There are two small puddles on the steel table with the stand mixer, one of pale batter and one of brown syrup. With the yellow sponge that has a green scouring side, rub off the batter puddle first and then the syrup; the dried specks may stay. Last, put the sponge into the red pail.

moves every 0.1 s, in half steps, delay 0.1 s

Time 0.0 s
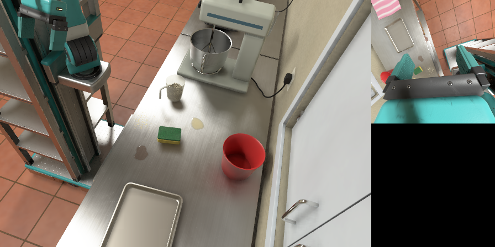C551 R418611400480586453411505546094e406587485

hold
R504504493500496504500
R511510483500490509500
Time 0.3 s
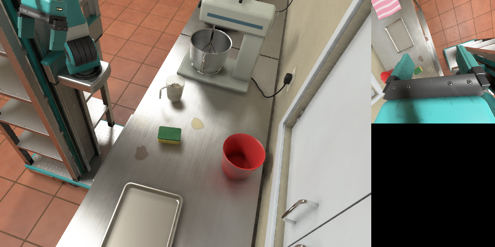C551 R418611399480586453411505546094e406587485

R521522466501480516500
R534532450501468525500
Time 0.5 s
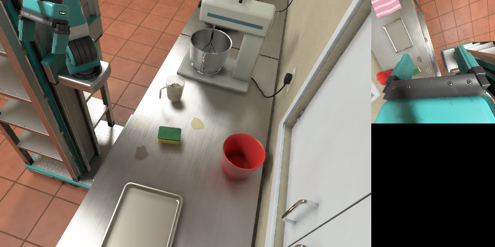C551 R419613397479585452409500541094e407587484

R547542441501460530500
R557550439501456530500
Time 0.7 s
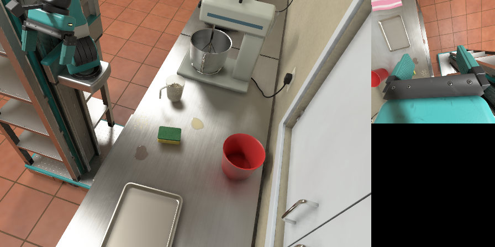C551 R423617391476583449405490528094e409587481

R562558441502454528500
R568564447503452526500
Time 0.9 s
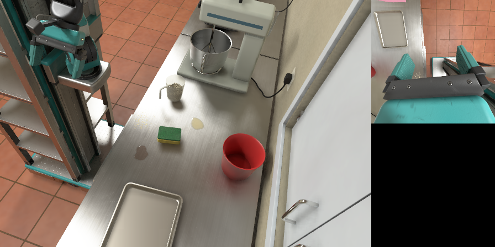C551 R430623384476581446403479512094e412586477

R571566455503454521500
R571568464503454517500
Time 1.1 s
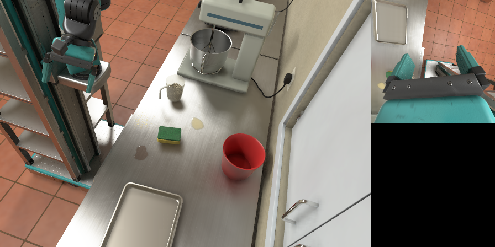C551 R437630378478579443405469494094e415587473

R574572472504454515500
R575572479503456512500
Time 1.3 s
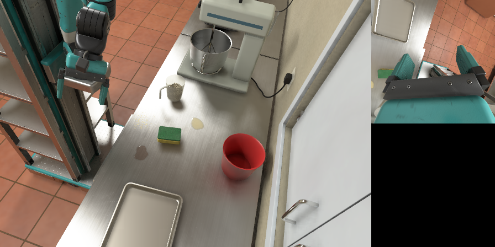C551 R445638374483579441409464478094e418587469

R578578487505456509500
R573578496505456507500
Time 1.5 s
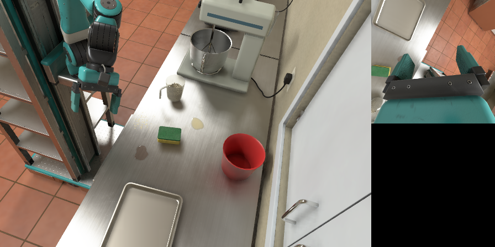C551 R453646372489579440416460463094e421588466

R573580505506458505500
R573578511508460502500
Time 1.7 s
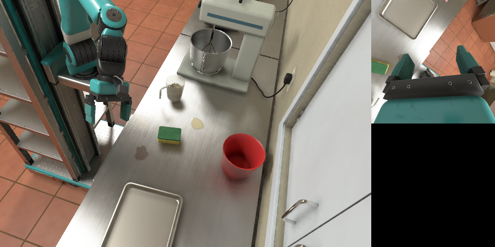C551 R461655372496580441425459449094e424588462

R573580520509460500500
R569578527510460498500
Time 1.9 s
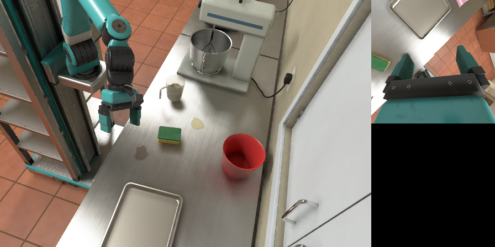C551 R469664373504582444434460437094e427589459

R566578534511462496500
R565580541512464495500
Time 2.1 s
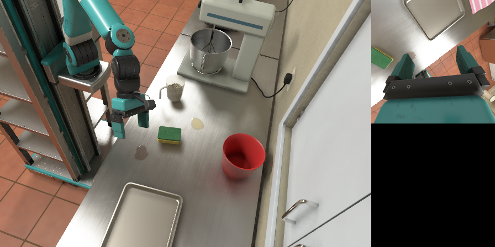C551 R477673377513584448444463426094e429591457

R563576549512464490500
R560572556512466488500
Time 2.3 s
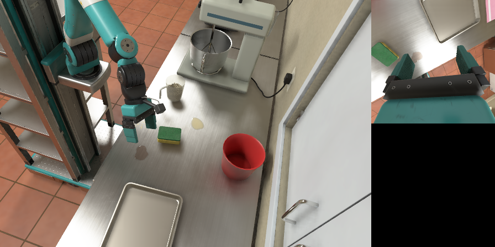C551 R484681381521586454453467418094e433592454

R558572564514468489500
R555570569517468488500
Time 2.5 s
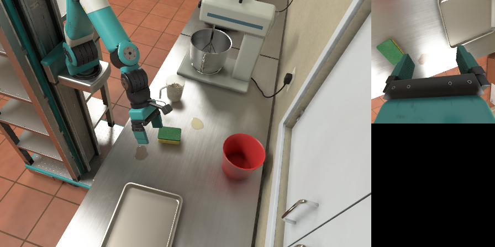C551 R490689388530587461463473411094e435594451

R549564573518470486500
R545560580517474484500
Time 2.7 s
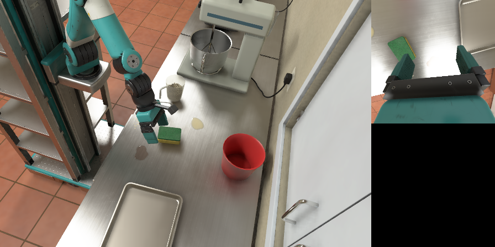C551 R496697395538588471472480406094e439596448

R542552583518476482500
R535542575520480483500
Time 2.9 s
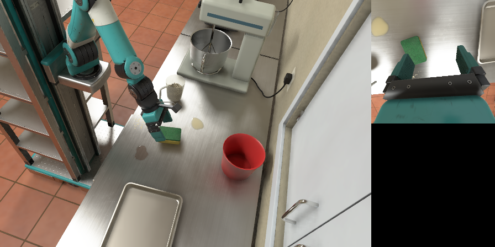C551 R501703404545587480481488403094e442598446

R526532561516486486500
R517522546512490490500
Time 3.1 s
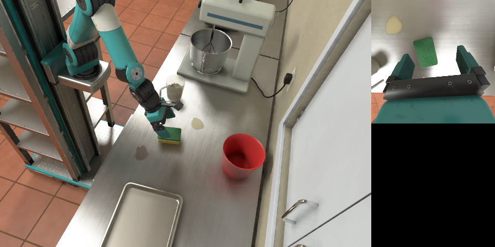C551 R505708412552585489487496401094e445600444

R511510528507494495500
R504504511
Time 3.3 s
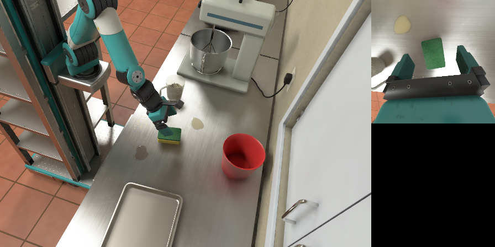C551 R506710416554584494490499401094e446601442

hold
hold
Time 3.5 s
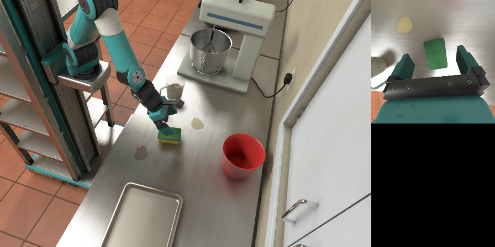C551 R507710417555584495490500400094e447602442

R500502500
R504512502500498500500
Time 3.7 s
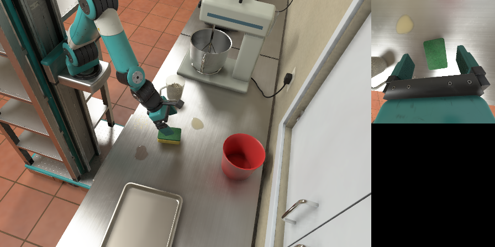C551 R506710417555584495490500400094e447602442

R507524504
R510542503500498500500
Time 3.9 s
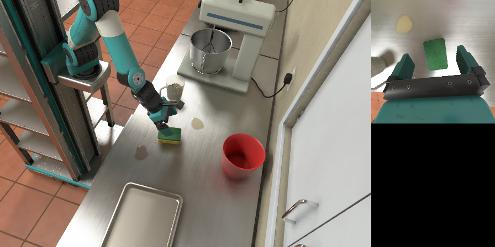C551 R507712417555584495491500400094e448602441

R510556503500496500500
R506558501
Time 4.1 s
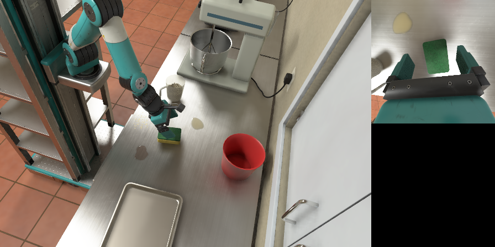C551 R508717417555584496492500400094e451605439

R502554501
R500540500
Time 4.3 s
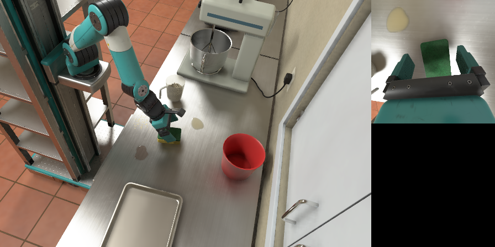C551 R509723418555584496493500400094e455610436

R498528499
R498514499
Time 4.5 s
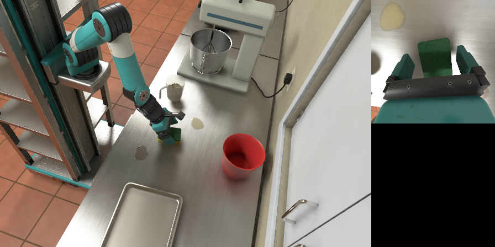C551 R509727418555584496493500400094e457613433

hold
hold
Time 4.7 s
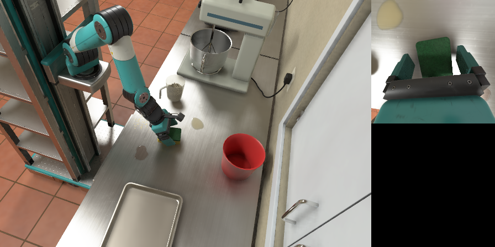C551 R509729418555584496493500400094e458614432

hold
R499500502500500500460
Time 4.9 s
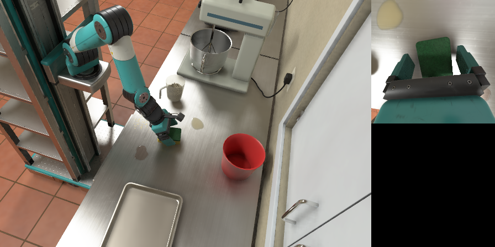C551 R509729418555584496493500400094e458614432

R499500502500500500460
R500500500500500500467
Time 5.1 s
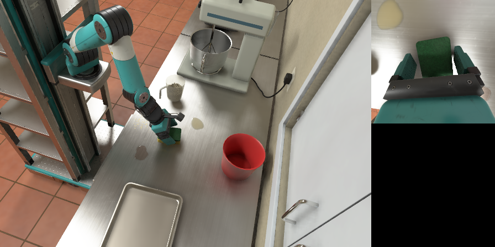C551 R508729418555584496493500400073e458614432

hold
hold
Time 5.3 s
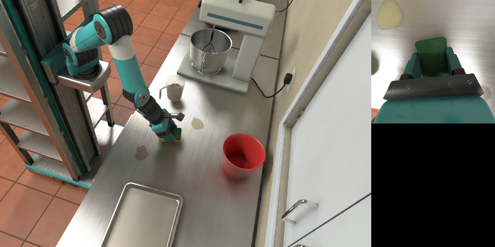C551 R508729418555583496493500400054e458614432

hold
R500500500500500500497
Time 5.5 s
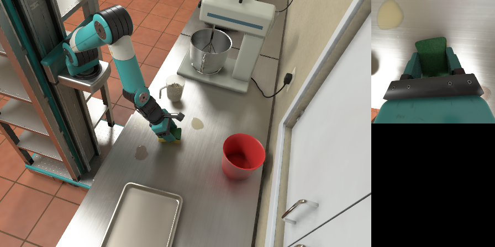C551 R508729418555583496493500400053e458614432

hold
R502494501
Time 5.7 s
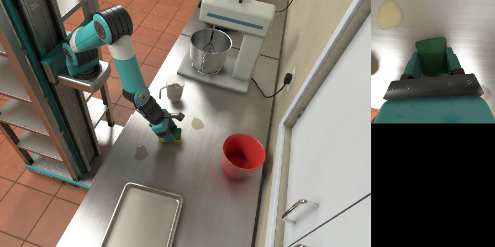C551 R508728418555583496493500400053e458614432

R505482503
R515468510
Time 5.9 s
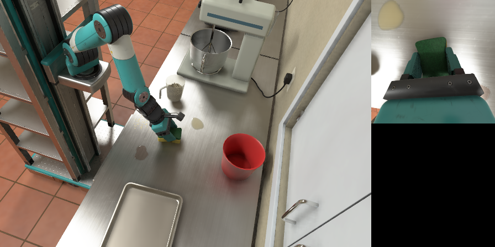C551 R509727418555583496493500400052e458614432

R528458520500498500500
R549456533
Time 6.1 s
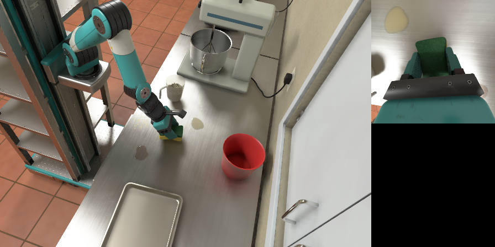C551 R511724419555583496493500400052e457612435

R564466542500498500500
R577480551500496500500
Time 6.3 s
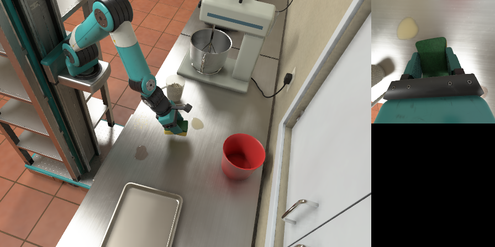C551 R517719423555583497494500400052e457609440

R577494551
R574508549
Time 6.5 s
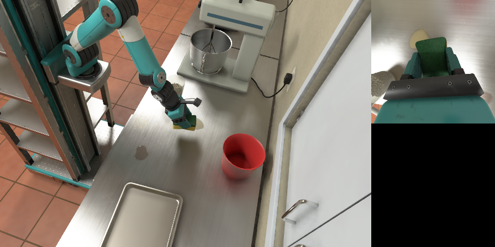C551 R525718429555584498495500400052e461609445

R566516543500498500500
R550520534
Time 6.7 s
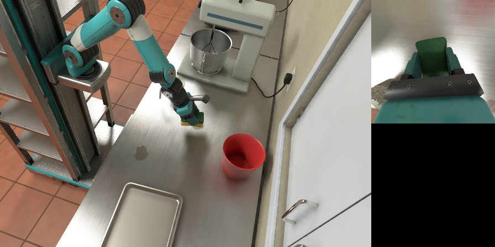C551 R533719434555584498495500400052e466611449

R533518523
R518512513
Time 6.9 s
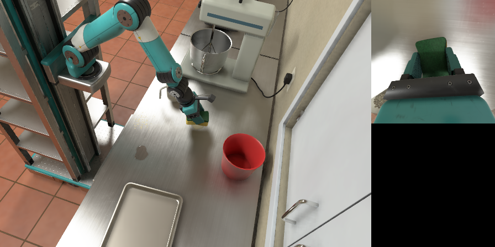C551 R538721437555584498496500400052e470613451

hold
hold
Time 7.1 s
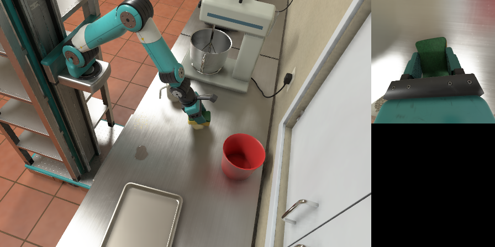C551 R540722438555584498496500400052e472615452

hold
R500500500
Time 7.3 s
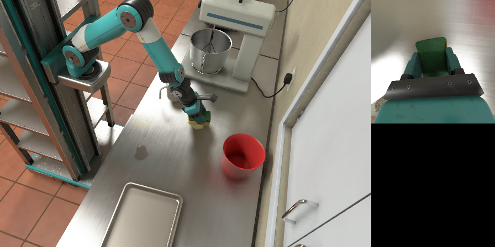C551 R540722438555584498496500400052e472615452

R500504500
R500516500
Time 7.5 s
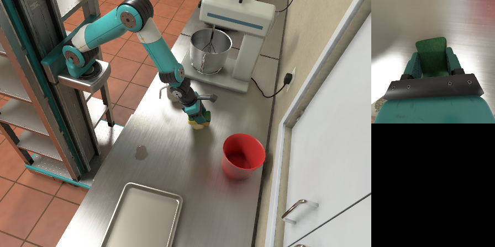C551 R540722438555584498496500400052e472615452

R500528500
R500534500
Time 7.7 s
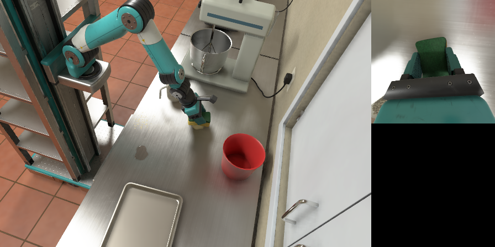C551 R540725438555584498496500400052e473616452

R501530498
R501520498
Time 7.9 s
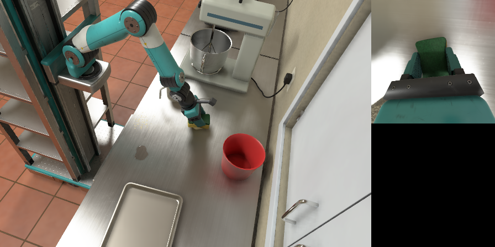C551 R540728438555584498496500400052e475619451

R504510497
R506508501500498500500
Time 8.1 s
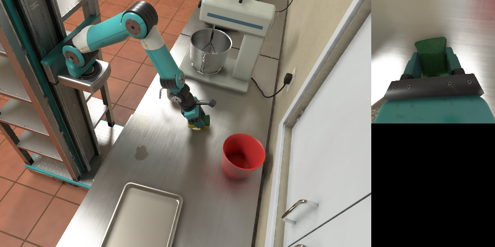C551 R540729438555583498496500400053e476620450

R506506505
R498504508
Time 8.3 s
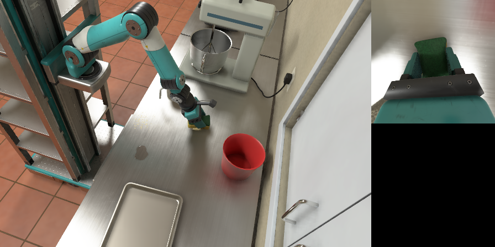C551 R541730438555583499497500400053e476620450

R489504508
R483504503
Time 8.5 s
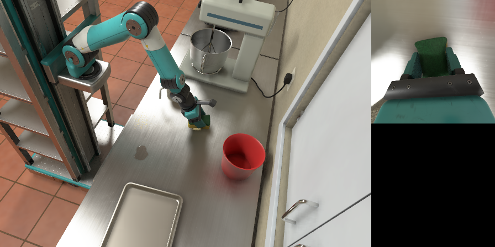C551 R540729439555583498497500400053e476620451

R479504497499502502500
R489504490
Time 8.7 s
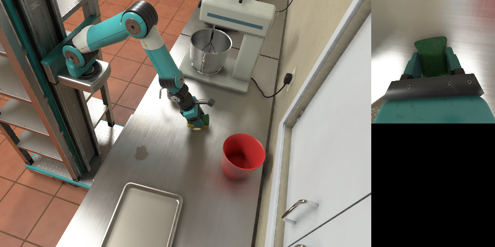C551 R539730439555583498497500400053e475620451

R504504487502502501500
R520504487
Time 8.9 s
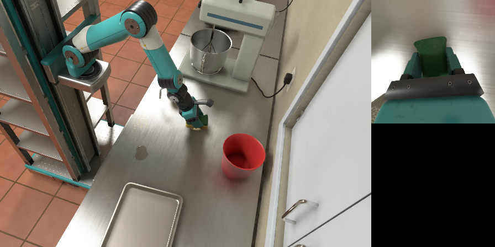C551 R538730438555583498496500400053e475619450

R529504494
R526504510499498502500
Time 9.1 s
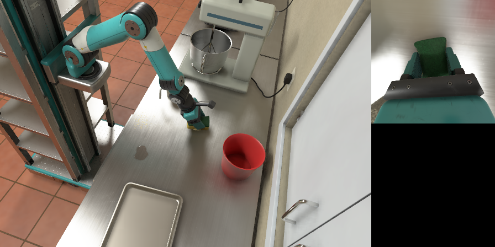C551 R540730437555583498496501400053e475620449

R514504522499494502500
R495504529500494500500
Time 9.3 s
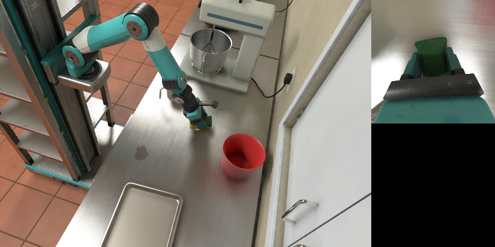C551 R543730438555584498497500400053e476621450

R476504526
R465504512500500500500
